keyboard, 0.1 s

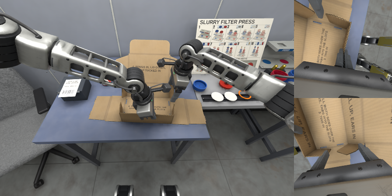R 115 432 383, -14 99 3, 0 -3 100, 93. L 26 452 262, 31 95 -1, -3 0 -100, 2. Base. Head 0 52. Camera 518, 0 79 62, 100 0 0

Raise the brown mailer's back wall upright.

R> s9 k1 x11 L> x2
